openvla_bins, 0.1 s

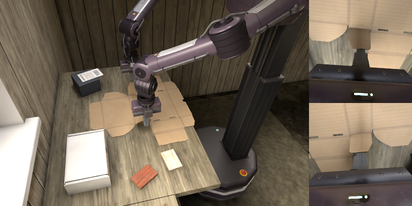R -112 -112 1184, 0 76 65, -97 16 -19, 0. L -35 84 968, -2 73 69, 97 -16 20, 0. Base. Camera 1565, 1 -74 -67

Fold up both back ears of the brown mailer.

130 133 120 121 129 127 0 125 121 133 134 127 129 3 128 128 128
